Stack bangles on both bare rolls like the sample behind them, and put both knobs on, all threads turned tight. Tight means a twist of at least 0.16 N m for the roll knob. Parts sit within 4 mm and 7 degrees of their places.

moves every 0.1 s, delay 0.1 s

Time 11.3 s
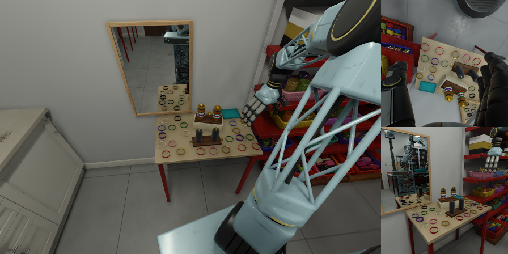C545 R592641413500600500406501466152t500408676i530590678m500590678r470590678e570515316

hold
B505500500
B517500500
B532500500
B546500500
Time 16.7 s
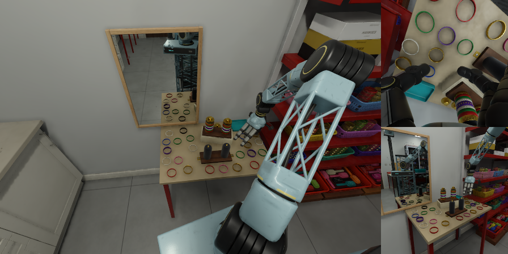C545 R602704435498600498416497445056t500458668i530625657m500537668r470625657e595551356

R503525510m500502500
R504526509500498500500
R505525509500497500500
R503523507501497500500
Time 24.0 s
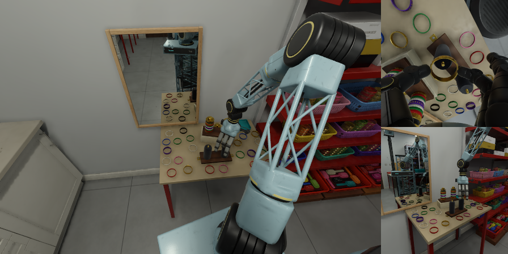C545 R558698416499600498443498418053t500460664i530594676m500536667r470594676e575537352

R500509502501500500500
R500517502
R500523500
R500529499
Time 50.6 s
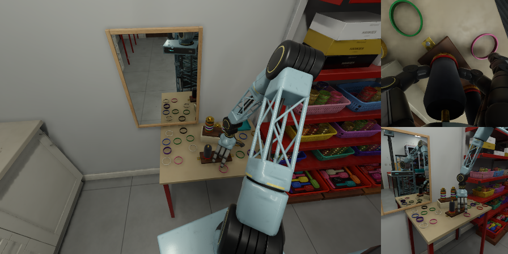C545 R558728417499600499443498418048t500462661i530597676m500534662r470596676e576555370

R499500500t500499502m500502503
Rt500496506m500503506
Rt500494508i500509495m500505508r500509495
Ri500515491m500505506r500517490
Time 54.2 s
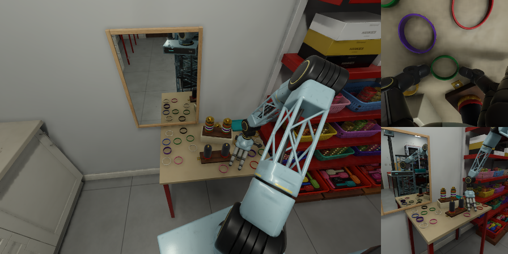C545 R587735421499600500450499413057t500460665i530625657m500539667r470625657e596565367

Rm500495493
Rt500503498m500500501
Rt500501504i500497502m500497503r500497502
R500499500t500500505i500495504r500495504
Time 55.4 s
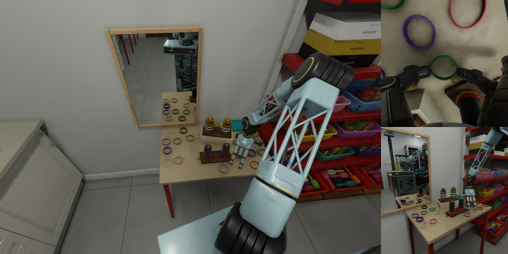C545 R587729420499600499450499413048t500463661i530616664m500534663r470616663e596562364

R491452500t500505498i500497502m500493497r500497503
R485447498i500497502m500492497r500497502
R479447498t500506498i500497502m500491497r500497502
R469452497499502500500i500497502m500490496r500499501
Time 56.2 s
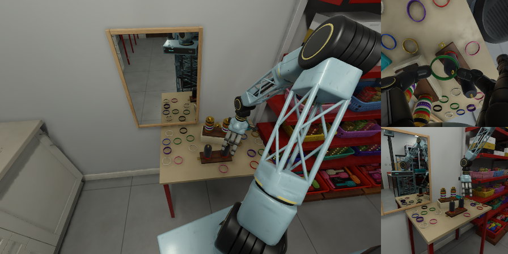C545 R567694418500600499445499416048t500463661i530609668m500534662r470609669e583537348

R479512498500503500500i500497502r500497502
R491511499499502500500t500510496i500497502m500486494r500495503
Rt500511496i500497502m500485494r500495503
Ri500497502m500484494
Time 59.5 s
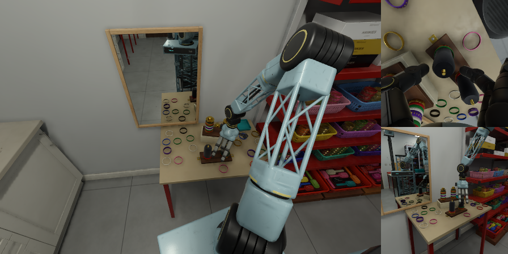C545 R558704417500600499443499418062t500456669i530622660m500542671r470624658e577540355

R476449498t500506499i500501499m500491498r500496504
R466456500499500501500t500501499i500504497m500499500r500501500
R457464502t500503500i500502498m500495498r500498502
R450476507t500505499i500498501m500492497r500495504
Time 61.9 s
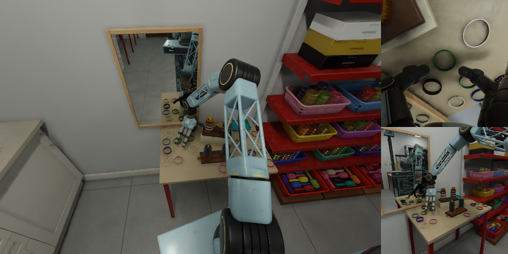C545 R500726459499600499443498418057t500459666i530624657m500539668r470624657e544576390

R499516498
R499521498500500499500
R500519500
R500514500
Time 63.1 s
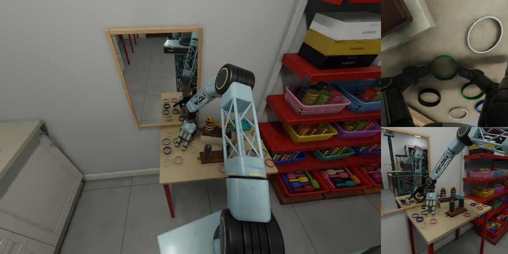C545 R500735458500600499443499418051t500462660i530624657m500536662r470624657e541582392

Rt500501504i500498502m500497503r500497503
R500499500i500495504r500496504
R500498500t500501502i500494505m500494498r500495505
R500498500t500502500r500495504
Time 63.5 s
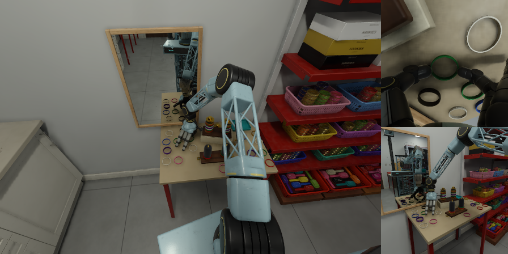C545 R500735458499600499443499418050t500462663i530620661m500535665r470621660e542582392

R500496500t500503498i500497503r500498502
R500494500m500497498
R500491499i500498502r500499501
R501486495t500502499i500501499r500500499
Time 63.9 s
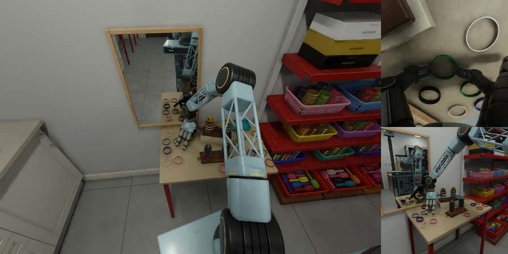C545 R500733458499600499443499418047t500463661i530618663m500533663r470620662e542581392

R501480489t500503498m500496498r500499500
R502474479t500504498i500501499m500495498r500499500
R504469472t500505498i500501499m500493497r500495504
R508466466i500501499m500492497
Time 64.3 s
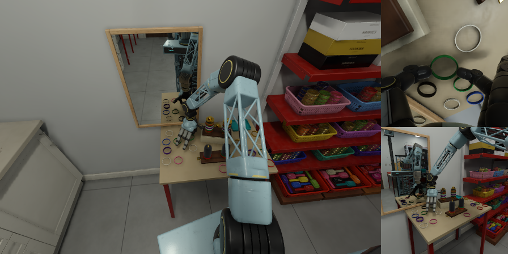C545 R501723450500600499443499418048t500463660i530615665m500534662r470617663e544569386

R511465464t500506498m500491497r500494504
R514465463i500502499r500495503
R517466463t500507497m500490496
R521467464i500501499m500489496r500497502
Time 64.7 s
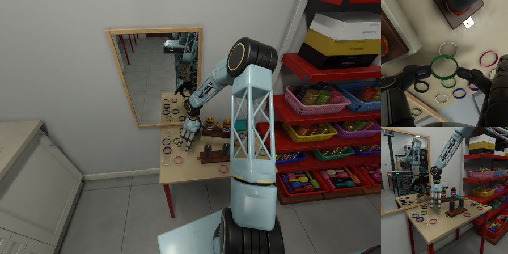C545 R506708435500600500443500418048t500463660i530615665m500534662r470610668e548552374

R525468465
R529470467t500509497i500497502m500487495r500497502
R532474469i500496503m500486495r500497502
R534482473499500501500t500510496i500495503r500497502
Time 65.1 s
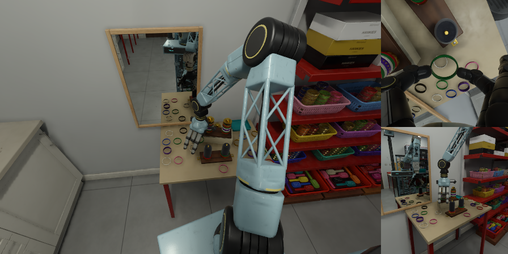C545 R518696421500600500443500418048t500463660i530613666m500534662r470607670e555538360

R534491477i500496503m500485494r500497502
R525504485t500511496i500496502m500484494r500497502
R514513493i500496503m500483493r500497502
R505512498t500512495m500482493r500497502
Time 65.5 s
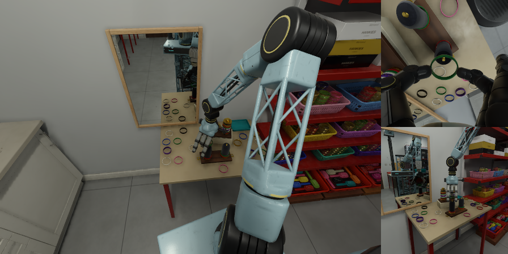C545 R527696414499600500443499418048t500463660i530608669m500534662r470604672e561534355

Ri500496502r500497502
Rt500513495i500499500m500481492r500497501
Ri500499500m500480492
Rt500514494i500496502m500479491r500498501
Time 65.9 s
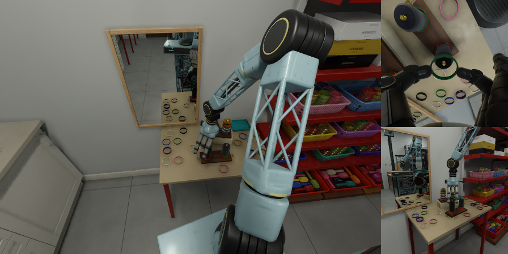C545 R529698414499600499443499418048t500463660i530605671m500534662r470600674e561535356

Ri500494503m500478491r500497501
R500503500
R500507501t500515494i500495503r500496502
R500512501i500495502
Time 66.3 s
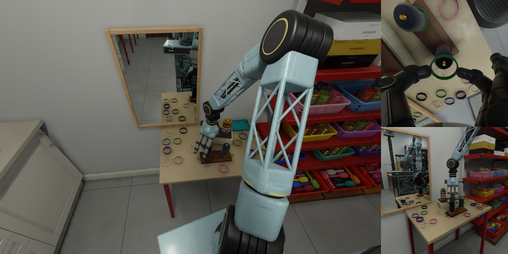C545 R529699414499600499443498418048t500463660i530599674m500534662r470597675e561536357

R500517500
R500523499
R500528500
R500530500500500499500
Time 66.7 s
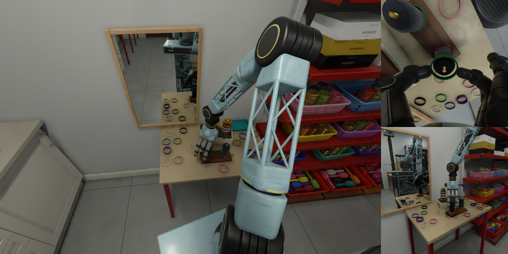C545 R529706414499600499443498418047t500463661i530595676m500534662r470595676e561540361

R500532499
R500530499
R501528500
R500522500t500508497m500488496
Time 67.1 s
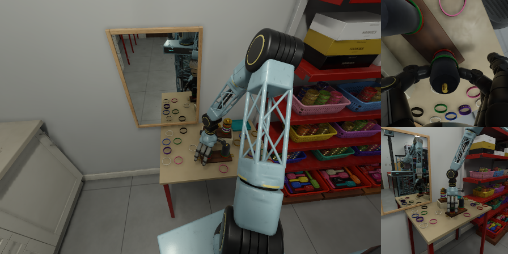C545 R529719414499600498443498418048t500463661i530595676m500534662r470595676e557548369

R500517500t500499500m500499500
R500510500t500499501m500500501
Rm500501502
Rt500499502m500502503
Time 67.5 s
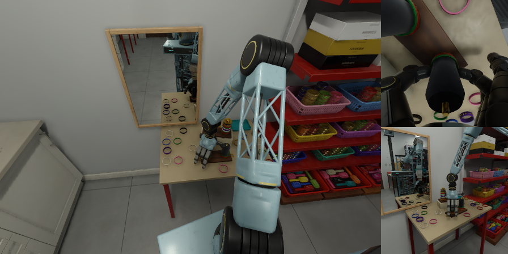C545 R529725414499600499443499418049t500462661i530595676m500535663r470595676e555552374

Rt500499502m500502503
Rt500495508i500502499m500504507r500502499
Ri500507497r500507497
hold
Rt500498502i500513493m500501501r500513493
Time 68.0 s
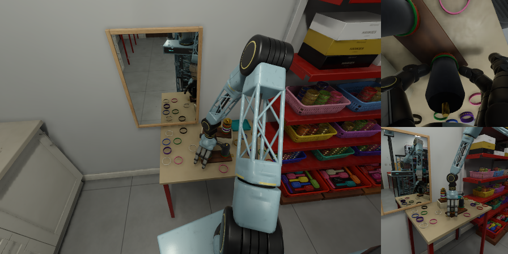C545 R529725414500600499443499418059t500457669i530599674m500540671r470599675e555553374

R500494500t500498500i500516490m500501500r500515491
R500483500t500500499i500516489r500518488
R500469500i500514490m500501500r500511492
R500458500i500510492m500501500r500509492
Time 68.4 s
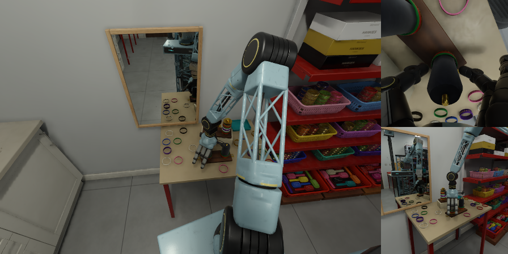C545 R529721414500600499443499418062t500455670i530616664m500541671r470617664e556550372

R499452500r500505496
R496449499i500502498r500505496
R486454499t500502497r500505496
R471464497t500504499i500502498m500495499r500502498
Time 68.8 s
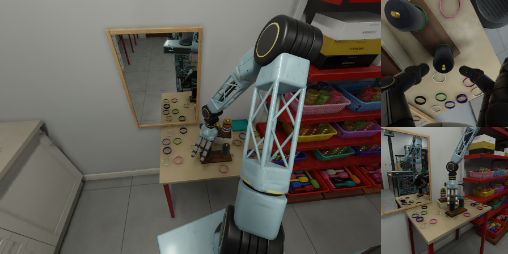C545 R528701414500600499443499418061t500457669i530621660m500541671r470622659e559539360

R458479496t500501498i500503497m500499498r500502498
R450494495t500501500m500497499r500501499
R449506495t500505499i500501499m500492498r500496503
R449514494t500499499i500504496m500501498r500501499
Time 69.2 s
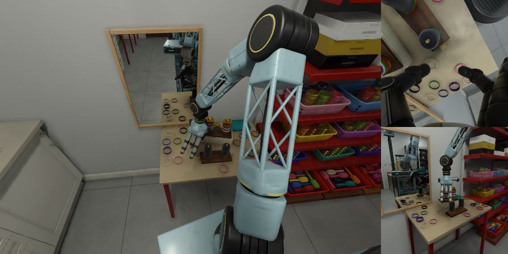C545 R510694412500600499443499418056t500459667i530620661m500538670r470624657e552533356

R450518494t500501500i500504496m500499499r500500499
R451520494t500503499i500501499m500495498r500496504
R452522494t500498499i500503497m500503499r500501499
R453524494i500503497
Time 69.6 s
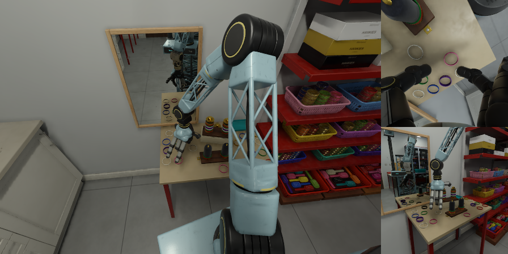C545 R487703410500600498443499418048t500462666i530618663m500534667r470622659e535540364

R455527494i500507494
R457529495i500507494r500503497
R460531495i500507493r500503497
R465532496i500503497r500503497
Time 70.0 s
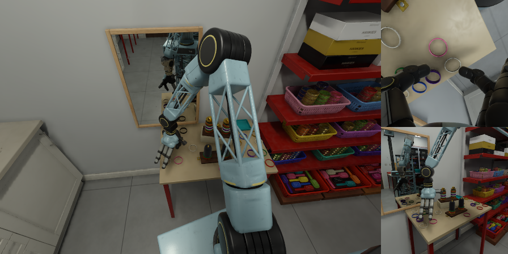C545 R469715408500600498443498418057t500459666i530623658m500540667r470619662e519550371

R474530496r500503497
R485525498r500506495
R493517499
Ri500504496r500505496
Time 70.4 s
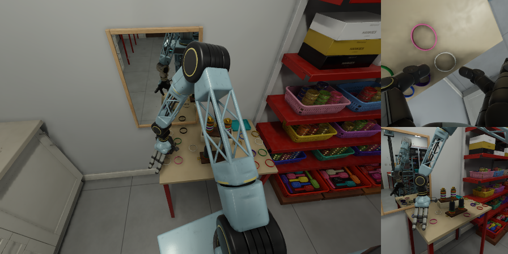C545 R462725407500600498443498418058t500459666i530622660m500540667r470620661e511556375

R500502500r500503497
hold
Ri500503497
R499504500
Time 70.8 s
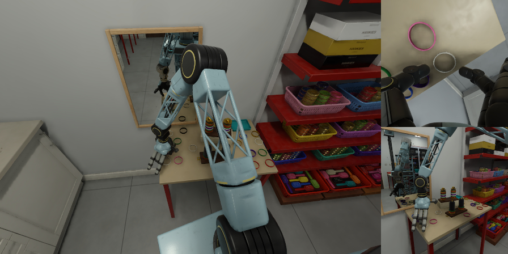C545 R461726407499600499443499418058t500459665i530622660m500540667r470624657e510558375

R497513500
R497520500
R498521500i500503497
R499516500
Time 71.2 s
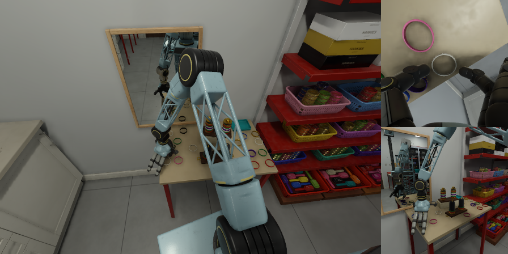C545 R460732407499600498443498418058t500459665i530621660m500540667r470625657e508561377

R500512500
R500506501i500503497
R500504500
Rt500502496i500505495m500496495
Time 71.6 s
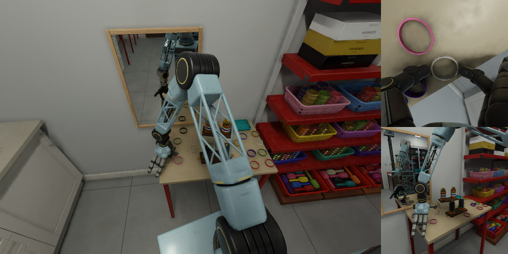C545 R460735407500600499442499418056t500460664i530619662m500540667r470625657e505565378

Rt500503494m500495493
Rt500504494m500495494
R500501499t500503499i500505495m500497500
Rt500501504i500503497m500496502r500497503
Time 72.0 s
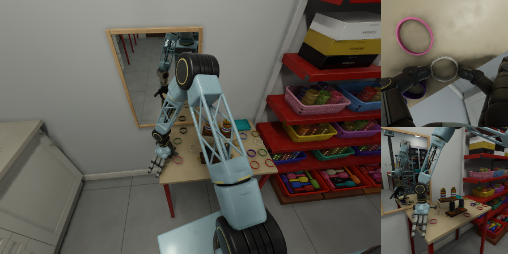C545 R460736407499600499443499418049t500463658i530619662m500535661r470625657e505565379

Rt500501503i500502498m500495499r500494505
R500500500i500502498
R500500500i500503498m500496498r500497502
R500499500t500503500r500497502
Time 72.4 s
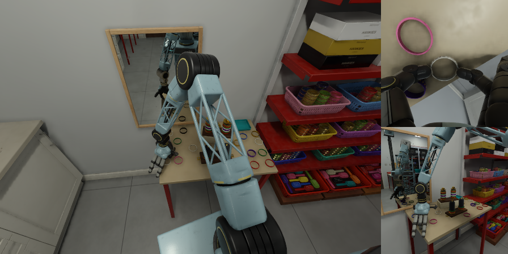C545 R460735407499600499443499418049t500462661i530617664m500534662r470619662e505565379

R500497500i500503497
R500495500t500503498i500501499m500496498r500498502
R500493500t500503498i500499501
R503489500i500496503m500496498r500499501
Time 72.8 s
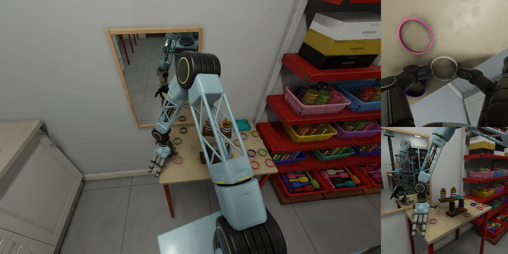C545 R460734407499600499443499418048t500463661i530620661m500534661r470617663e506564378

R508483501t500504498i500497502m500495498r500498501
R518477502i500499501m500494498r500497502
R527473503t500505498i500497502m500493497r500497502
R535470504
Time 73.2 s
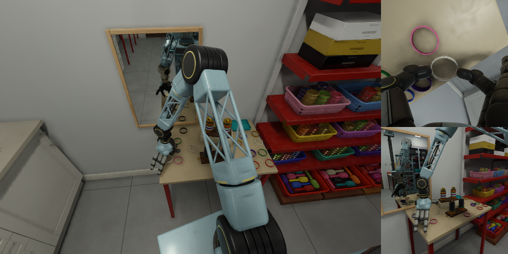C545 R467725408499600499443499418048t500463660i530617664m500534661r470614665e514556375

R540469504t500506498i500498501m500491497r500497502
R543470505t500507497i500497502m500490496r500497502
R544470505i500496503m500489496r500496502
R545471505
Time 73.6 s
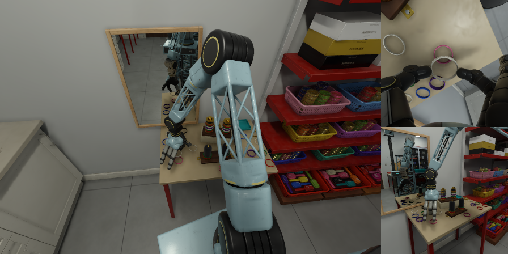C545 R482714409499600499443499418048t500463660i530613666m500534661r470611667e526548371

R545472505t500508497i500496503m500488496r500497502
R546474505
R546474505t500509496m500486495r500497502
R547476506
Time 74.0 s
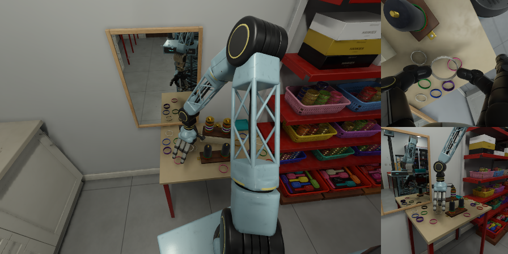C545 R500703411499600499443499418048t500463660i530609669m500534661r470608669e542540364

R548478505t500511495i500499500m500485494r500496502
R548484505
R546490505t500512495i500498501m500483493r500497502
R536500504i500495503m500482493r500497502
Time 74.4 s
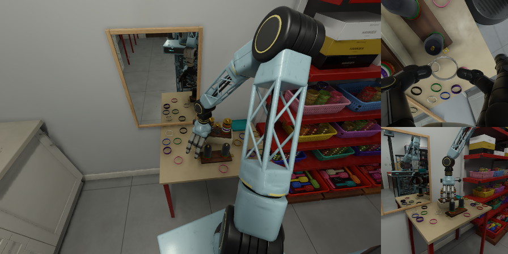C545 R523694413499600499443499418048t500463660i530607670m500534661r470604671e559534355

R522510503
R510513501500500500500t500513494i500495503m500481492r500496502
R504508501
R502502500t500514494i500497501m500479492r500496502
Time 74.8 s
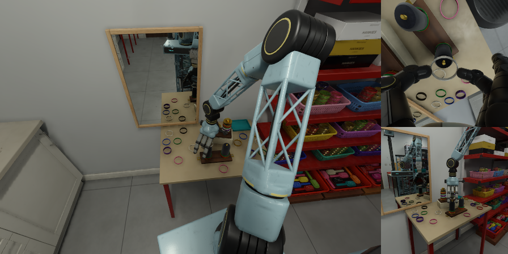C545 R529698414499600499443498418048t500463660i530602673m500534661r470601673e562536356

hold
Rt500515493i500497501m500478491r500497502
R499502500i500496502r500497502
R499506500
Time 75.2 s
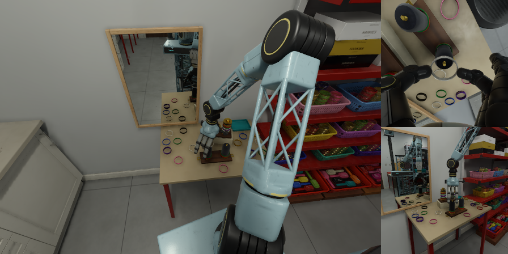C545 R529698414499600499443499418048t500463660i530599674m500534661r470597675e562536356

R499512500
R499517500
R499522499
R500526499
